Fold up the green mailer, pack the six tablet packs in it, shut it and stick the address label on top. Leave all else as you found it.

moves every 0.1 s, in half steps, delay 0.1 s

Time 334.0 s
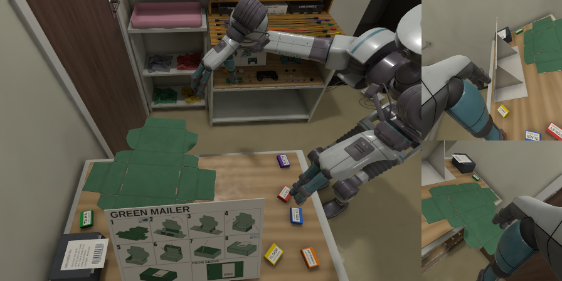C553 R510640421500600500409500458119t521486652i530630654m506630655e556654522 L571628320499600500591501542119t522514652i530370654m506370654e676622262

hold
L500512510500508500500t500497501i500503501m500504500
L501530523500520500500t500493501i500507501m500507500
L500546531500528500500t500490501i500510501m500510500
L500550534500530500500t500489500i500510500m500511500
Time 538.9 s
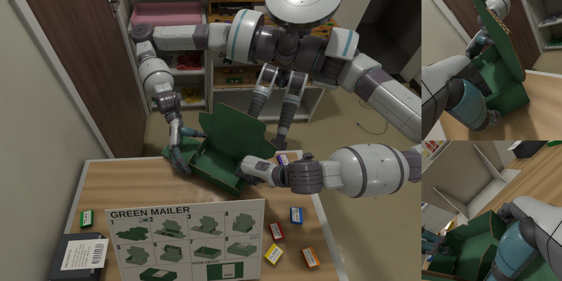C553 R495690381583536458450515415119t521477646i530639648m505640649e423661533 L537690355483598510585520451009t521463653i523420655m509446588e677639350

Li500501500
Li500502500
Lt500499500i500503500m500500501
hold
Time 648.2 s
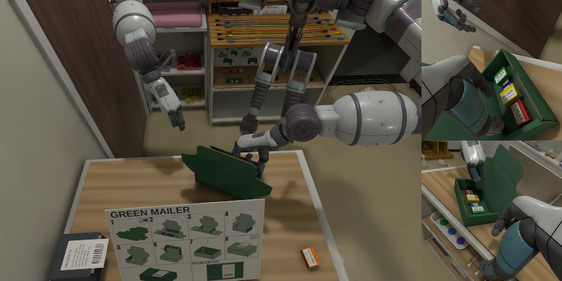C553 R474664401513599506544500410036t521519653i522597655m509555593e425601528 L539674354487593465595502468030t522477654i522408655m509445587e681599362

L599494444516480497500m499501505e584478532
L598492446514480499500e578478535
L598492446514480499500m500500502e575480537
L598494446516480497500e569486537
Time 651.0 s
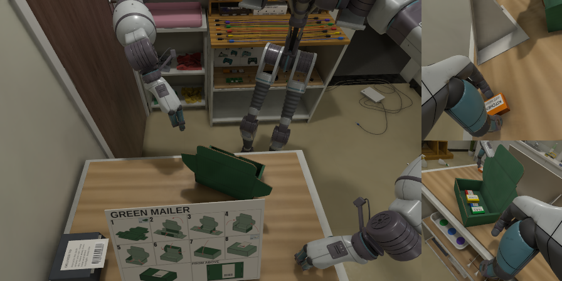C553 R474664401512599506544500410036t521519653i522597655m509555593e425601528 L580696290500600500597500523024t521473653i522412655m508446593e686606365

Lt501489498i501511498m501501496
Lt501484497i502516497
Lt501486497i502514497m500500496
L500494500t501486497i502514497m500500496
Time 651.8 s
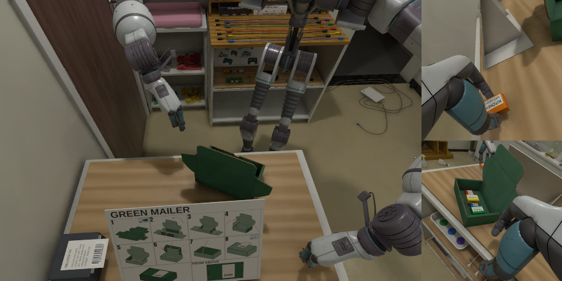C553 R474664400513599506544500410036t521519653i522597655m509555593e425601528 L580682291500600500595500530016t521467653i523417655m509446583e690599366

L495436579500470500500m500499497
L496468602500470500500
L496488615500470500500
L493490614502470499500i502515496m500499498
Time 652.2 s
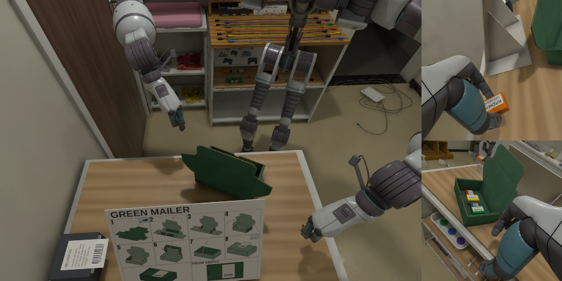C553 R474664401513599506544500410036t521519653i522597655m509555593e425601528 L579673310500600499587500549016t521467653i523417655m509445580e702590371

L488492614502470499500
L476494613500470500500e513504510
L457500602500470500500e489510493
L434502590502470499500e454518473
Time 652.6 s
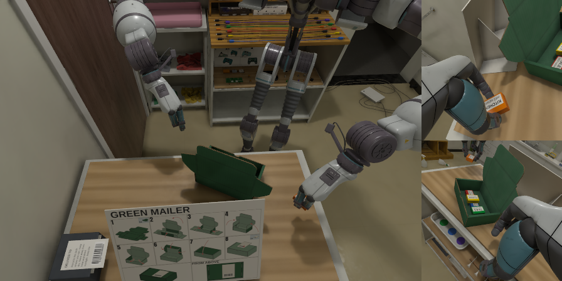C553 R474664401512599506544500410036t521519653i522597655m509555593e425600528 L573672335500600499573501568017t521467653i523417655m509444578e705590373

L414508578502470499500e423528457
L404506569500470500500e405528451
L404510566500470500500e392532451
L406510565500470500500e382532454
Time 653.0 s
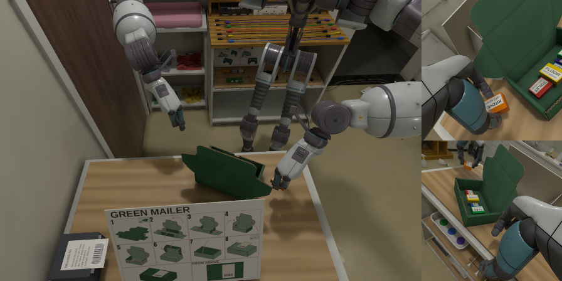C553 R474664401512599507544500410036t521519653i522597655m509555593e425601528 L557673347500600500560500580017t521467653i523417655m509444578e688596364

L404510563499470498500e372532458
L408518558500472497500e370536465
L426548533500478497500e391544478
L450576502499486498500e428550492
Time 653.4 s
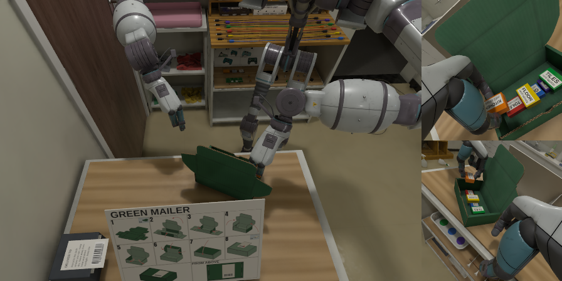C553 R474664401512599506544500410036t521519653i522597655m509555593e425601528 L540678358500600500544500590017t521467653i523417655m509444578e664604358

L476580486e463544502
L491562486e485532504
L498534491
hold
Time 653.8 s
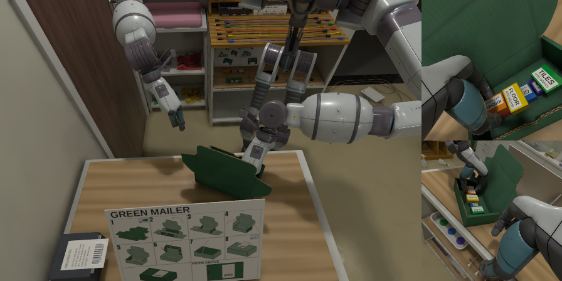C553 R474664401512599506544500410036t521519653i522597655m509555593e425601528 L536690355501600500541500591017t521468653i523417655m509444578e659610358

hold
hold
hold
L502502499t503477493i503522493m500500501
L502504499t503479494i503520494
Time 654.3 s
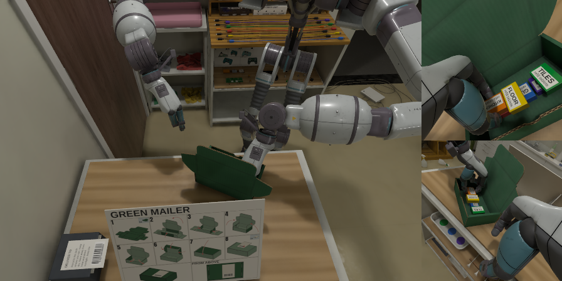C553 R474664401513599506544500410036t521519653i522597655m509555593e425601528 L536690355500600499541501591017t521468653i523417655m509444578e659611358

L500504500t501493499i501507499m500500501
L500504500t500501500i500499500m500500499
Lm500500499
Lt500501500i500499500
Lt500501500i500499500
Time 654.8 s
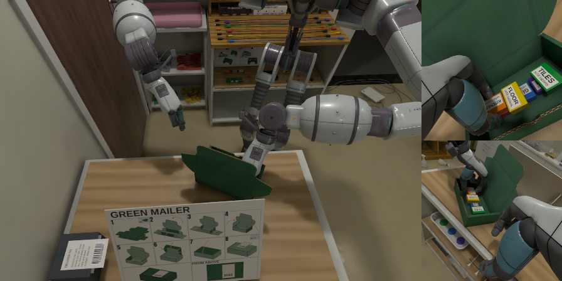C553 R474664401513599506544500410036t521519653i522597655m509555593e425601528 L536691355500600499541501591019t521469653i523415655m509444578e659611358

Lt500503500i500497500
Lt500504500i499496500
Lt500503500i499497500m500500501
Lm500501506
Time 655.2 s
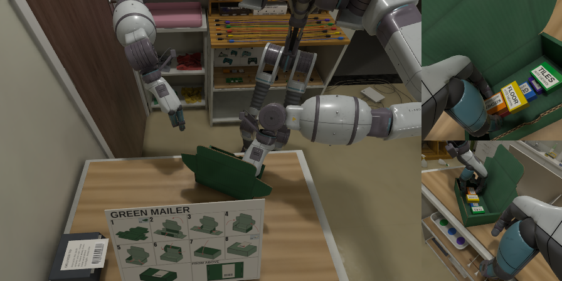C553 R474664401512599506544500410036t521519653i522597655m509555593e425601528 L536691355500600499541501591025t521473653i522411655m509444578e659611358

R500498497500502500500t500499500i500502500 L500496500m500500507
R502490490502514499500 L500480503m500500507
R506480479503528495500i500501500 L502462506m500500507
R507474474505538493500 L505450512m500501506e506474495
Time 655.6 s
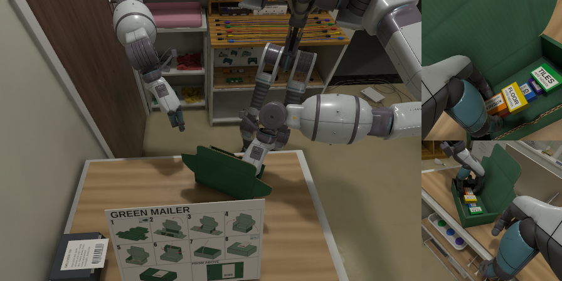C553 R474662399515599506535501406037t521518653i522598655m509555593e424601528 L536687356500600499541501591025t521473653i522411655m509445587e660610358

R508474472505540493500 L510444518501498502500t500502500i500498500m500500503e509470495
R508474472505540493500 L521430516505488503500t500505500i499494500m499500502e522468498
R508474472505540493500 L534414506508478506500t500508500i499491500m499500502e535466502
R507474474505540493500 L548410492510470510500t500507500m500500502e549464506
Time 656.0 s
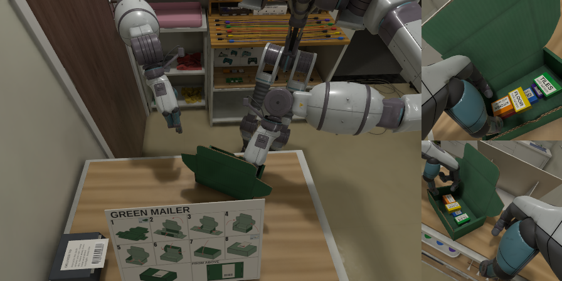C553 R476657393521598505508503400038t521518653i522598655m509555593e424600524 L540674359497600502535500594032t521478653i521405655m508445592e664603358

R508474475505540493500 L557416481512468511500e560466510
R510474474505538493500 L562420475513466510500i500499500e564466512
R510474471506538495500 L561418473513466510500e564466515
R511480470506538495500 L561418473512464511500e562464516
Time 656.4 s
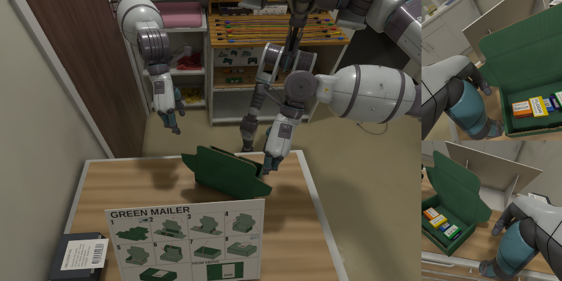C553 R478652388527596502481508402038t521518653i522598655m509555593e424601519 L552657355488599508513493599038t521482653i521402655m509445593e677597360

R510482468505540493500 L561418473512464511500
R513484469505540493500 L561420473513466510500
R512484467505540493500 L551422468513466510500
R515490467506538495500 L513450459512466511500
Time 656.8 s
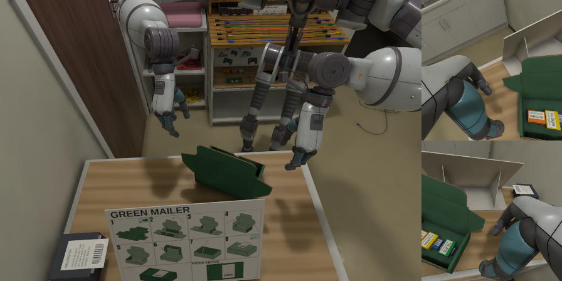C553 R481648381532595497456512411038t521518653i522598655m509555593e424603511 L563641350477597512490485598038t521482653i521402655m509445593e688591364

R513496466506538495500 L469486450512464511500e463498484
R512498464506538495500e507508440 L432520449513466510500e429512473
R511502463506540492500e509508438 L418536454512466511500e417522472
R515500464505540493500 L424538464509470511500
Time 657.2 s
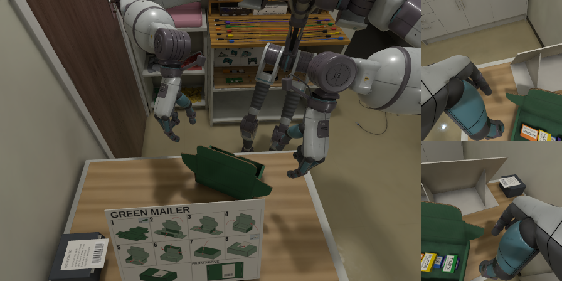C553 R483647374536593492434519427038t521518653i522598655m509555593e426605500 L552641340467593514469475592038t521482653i521402655m509445593e678592360

R517502468506538495500 L440534474506474508500
R520498468506538495500 L458522480505482506500
R519500466506540495500 L469516487504486505500
R519502466506540495500 L482512491
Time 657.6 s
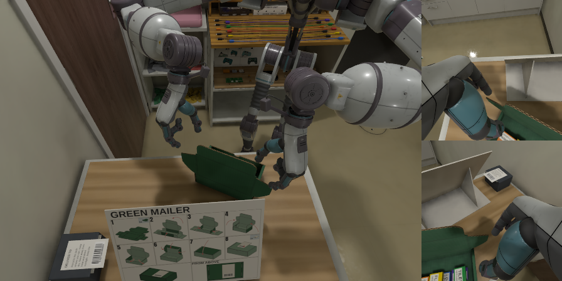C553 R487647367537592485418525448038t521518653i522598655m509555593e429609487 L542647336461591514457469585038t521482653i521402655m509445593e667597357

R516502466506538495500e522508435
R516502466505538493500e523506437
R516500469505536493500e523506440
R512502480505524496500
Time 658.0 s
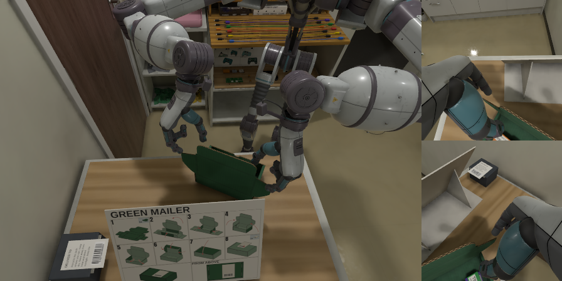C553 R490648360537590479409531473038t521518653i522598655m509555593e433610475 L541647336460591513457469585038t521482653i521402655m509445593e666597357

hold
hold
L498498501
hold
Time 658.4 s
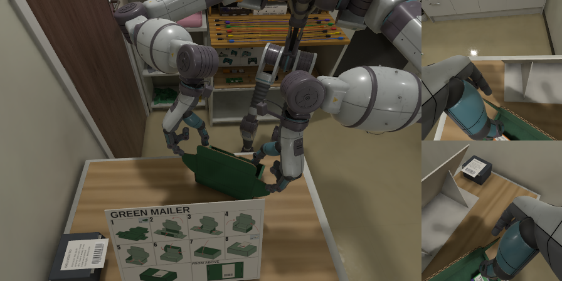C553 R490648359536591478408531477038t521518653i522598655m509555593e434611472 L541647336460591513457469585038t521482653i521402655m509445593e666597357

hold
hold
hold
hold
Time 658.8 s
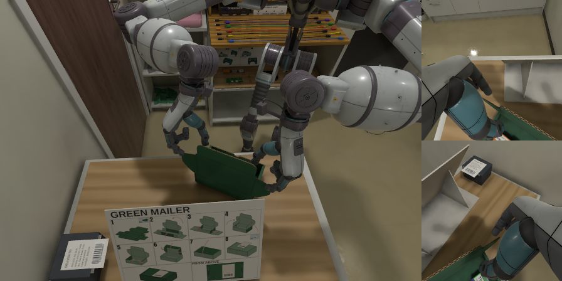C553 R490648359536591478408531477038t521518653i522598655m509555593e434611472 L541647336460591513457469585038t521482653i521402655m509445593e666597357

R500524497502506499500 L501522502503492500500
R501546494505512496500 L501546502504486499500
R501564492507514496500 L500564500506484498500e486528501
R498558491507516496500 L497558500507482496500e484522500
R501536494507520496500 L497536503510478497500e477514498
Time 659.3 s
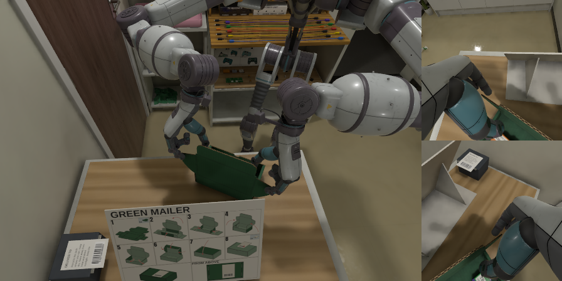C553 R490656358537591479407534485038t521518653i522598655m509555593e436615470 L541656335460591512449467579038t521482653i521402655m509445593e664602357

R503514500509524495500 L498516507510476497500e473510496
R506496501511526494500 L497496505510474497500
R504496502513528494500 L497496505512472495500
R504498502513530494500e514498470 L499498506515470496500
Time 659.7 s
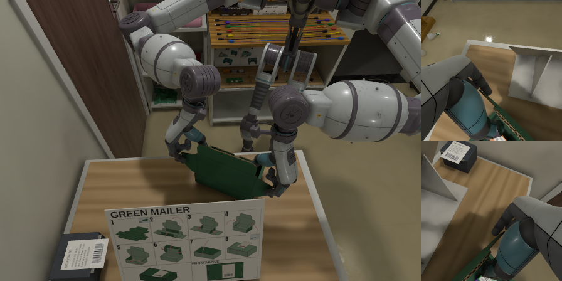C553 R491659358537590478408538503038t521518653i522598655m509555593e439617465 L541658336459591512436462567038t521482653i521401655m509445593e659604357

R505498503515534493500e510484471 L499498506516466494500
R506498508516536492500e507472471 L500498510516464494500
R509498508516536492500t500499500e506466472 L500498513516464494500
R511498507516536492500e506466472 L499498514518464493500e471490496
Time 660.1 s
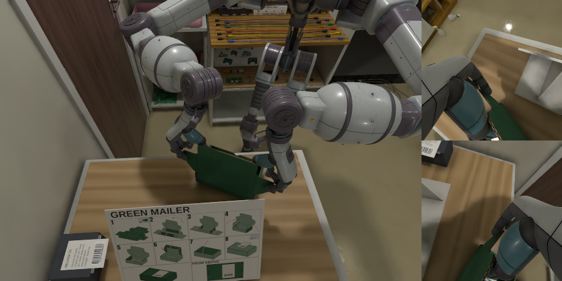C553 R492659359536591478413542528038t520518653i522599655m509555593e441613460 L541658338459590512421458545039t520482653i521401655m509445593e654605356

R512498505516536492500t502499500e506466472 L496498514518464493500i500502500e470472491
R514498504514532491500i499499500e505466475 L492498512516468494500t503501501e472462492
R514500504511526494500t502501501i499498500e503464479 L492500512512474495500t503499501e479464494
R505500503503506497500t502503500i500497500e495458497 L498500507502494499500t502497500i500503500e496472495
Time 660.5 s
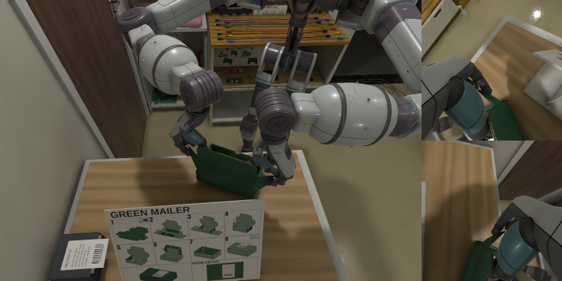C553 R494659360536591478425542551038t520519653i522599655m509555593e441606456 L540658340459591512412458521038t520481653i522401655m509445593e649599355

R492504506495486504500t502511499i501489499m500500497e485458513 L507504499494514502500t502490499i501511499m500500498
R484506508489474506500t502521497i502479497m500499496e479470528 L515506493488526505500t502480497i502521497m500501496
R484504508485470507500t502527494i503473494 L516504494485530504500t503470493i504530493
R484504508485470507500t501515497i502484497m500500496 L518506493485530504500t502479495i502523495m500500496
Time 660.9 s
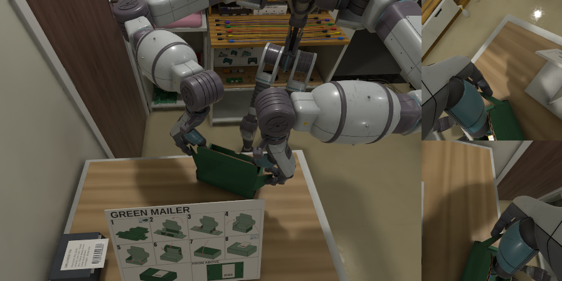C553 R492660361536591478418542539008t522539650i523580652m509554589e438600460 L542659340460591511416458535008t522462651i524420652m509446589e654597355

R485504507486472509500t501510498i502489498m500500497 L516504494485528504500i501511498m500500497
R482506507486472509500t501501501i500499501m500500499 L518504490485528504500t501499500i499500501m500500499
R482506507486472509500t500494502i498508503m500500503 L518504490485528504500t501507502i498490503m500500503
R479506509486472509500t500486503i497517504m500500503 L521506491485528504500t500514503i497483504m500499504
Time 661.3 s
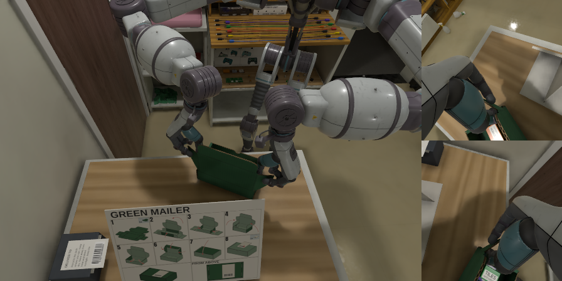C553 R490661362535591477411540520002t521541651i525573651m509554587e435600467 L545660339459591511425460553002t521459650i525428651m509446587e661596356

R484504508488474507500t500486502i497516503m500500503 L518506493487526506500t500514503i497484503m500500503
R488502505491482505500t500491501i499509501m500500503 L512504495491518505500t500511502i499491501m500500503
Ri500502500 Lt501504501i500498500
Rm500500502 Lt500501500
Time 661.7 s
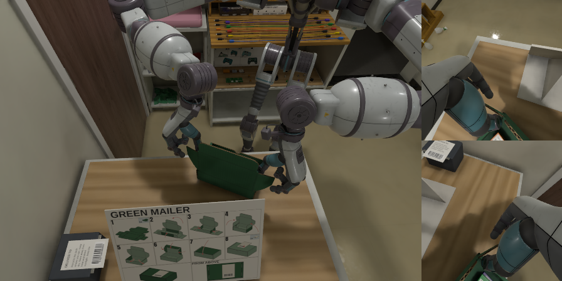C553 R487661363535591476407537503024t521527653i522590655m509554591e432600472 L548660338458590510435463566025t521474653i522410655m509446592e667597357

Lt500499500
hold
R501500502496496501500t500504500i500496500 L501500502496502501500t500495500i500503500e504492499
R501498504491486505500t500505500i500495500e491494518 L504498505488510502500t500494500i500504500
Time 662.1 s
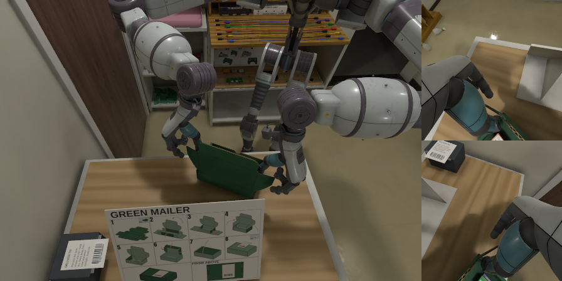C553 R487661363535590476407537503025t521526653i522589655m509554592e432600472 L548661337458590510435463566025t521473653i522411655m509446592e667596357

R501498507486480509500i500495500 L505498509483516504500i500504500
R499496506485478510500t500504500i501495500 L505496509481518505500t500495500i501504500
R501498507482476510500t500503500 L506498511481518505500t500497500i501505500
R499498506482476510500t500499500i500499500 L505498509483520504500t500493499i501507499m500500499
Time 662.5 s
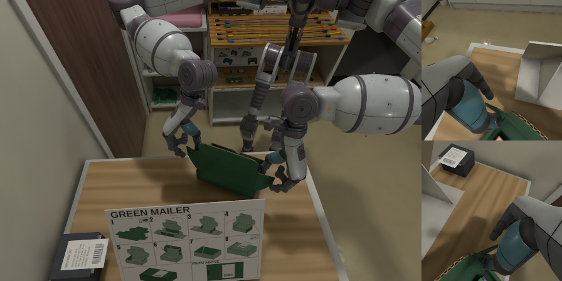C553 R487661364533590472406531488016t521532653i523583655m509554592e430599478 L548660339457590504444469577015t522466653i523416655m509446592e671596358

R499498506487482506500t501505499i501493499m500500499 L504500507487516503500t500499500i499500500m500500501
R500500503493490504500t500501500i500499500m500501500 L501500504493508504500i499500500
Rt500501500i500498500
R500502500500500500500t499500501i499503501
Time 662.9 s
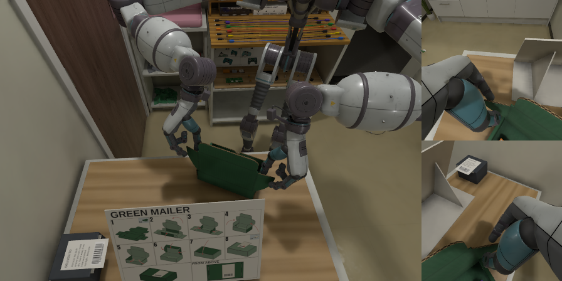C553 R487660365532589469407525475012t522534653i524579655m509554592e429600482 L549660340455589501451475584012t522464653i523418655m509446593e675596359

Rt500502500i500497500 Lt500497500i500502500
R500500500t500505500i501495500 Lt500495500i501504500
Rt500505500i501494500 Lt500495500
Rt500504500i501495500 Lt500495500i501504500
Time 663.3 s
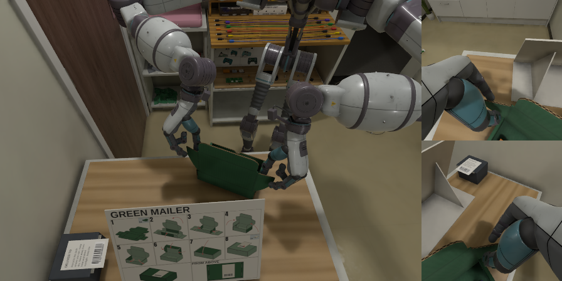C553 R487661365533589469407526475008t522537653i524576655m509555592e429600482 L549660340455589501451475584007t522461653i524421655m509446593e675596359

Rt500504500i501495500 Lt500495500i500504501
Rt500504500i501495500 Lt500495500
Rt500504500i500495500 Lt499495500i500505500
Rt500504500i500495500 Lt500495500i501507500
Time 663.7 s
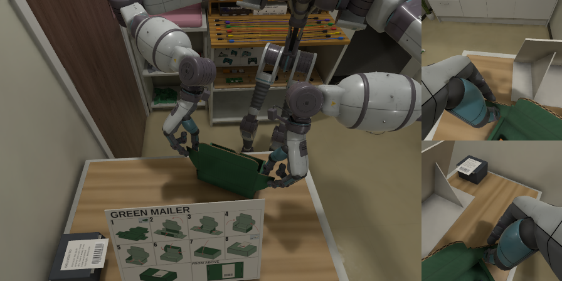C553 R487661365533589469407526475000t522542653i525570655m509555592e429600482 L549660340455589501451475584000t522455653i524425656m509446593e675596359

Rt500505500i500495500 Lt500495500i501505500
Rt500504499i501495498 Lt500499499i500503499
Rt501515495i503484494m500500497 Lt501489496i502512495m500500498
Rt503525490i505475488m500499496 Lt502478491i504523490m500501496
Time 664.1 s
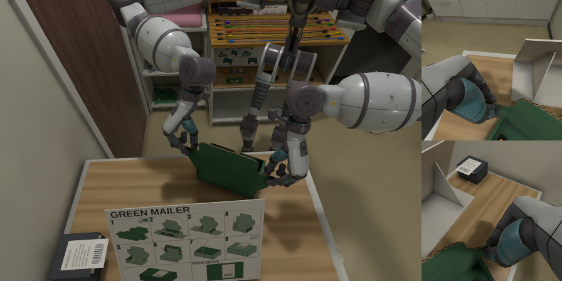C553 R487661365533589469407526475000t521544653i525566655m509555592e429600482 L549660340455589501451475584000t521453653i524429656m509446593e675596359

Rt504529488i505473487m500500496 Lt504470487i506529487
Rt504529488i505473487m500500496 Lm500500496
R504500505502506499500m500500496 L501498507503494500500i505526488m500500496
R516500513506516495500m500500496 L498498520507484499500m500500496
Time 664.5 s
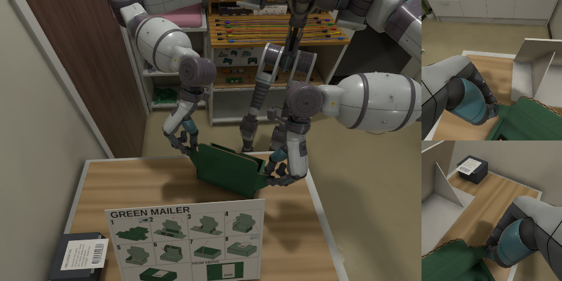C553 R487661365533589469407526475000t521547653i525564654m509555587e429600482 L549660340455589501451475584000t521450653i525433654m509446588e674596359

R526500515509526492500m500500496e508498472 L493498529513474500500m500500496
R527498511511530488500e512498464 L487500529516470500500m500500496
R528500506511530488500m500500496e515500459 L482500525516470500500
R531502503511530488500 L479504525516470500500m500500496
